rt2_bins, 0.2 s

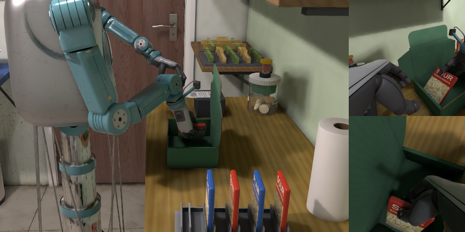R 426 8 90, 56 61 -55, -11 -61 -79, 10, tips 15 32 124, 20 56 125, 4 58 125. L 378 221 182, 0 -57 -82, -93 30 -21, 44, tips 15 -17 125, 21 -76 125, 4 -76 125. Base. Camera 62 -1384 702, 19 91 -37, 98 -20 1

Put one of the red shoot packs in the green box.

0 128 128 125 128 128 128 255 128 128 128 128 128 128 128 128 128 128 128 128 128 128 128 139 128 128 128 128 128 128 128 128 128 128 128 128
